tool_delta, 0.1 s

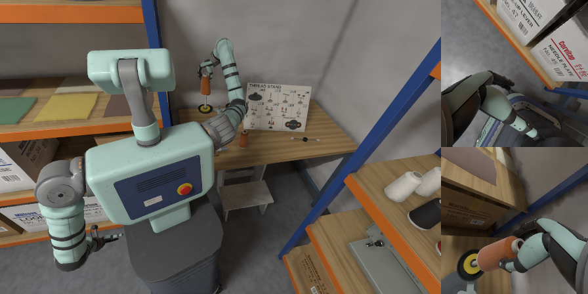R -52 522 1043, 1 100 0, -86 1 50, 39, tips 13 13 104, 18 65 105, 3 65 105. L -486 1151 448, 77 43 47, 56 -81 -18, 81, tips 13 10 103, 18 -89 104, 3 -89 105. Base. Camera 1657, 4 70 71, 100 -6 0

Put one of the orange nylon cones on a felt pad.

R500501505500499500485t501517497i499489498m500494499 L500500500500500500500 B500500500
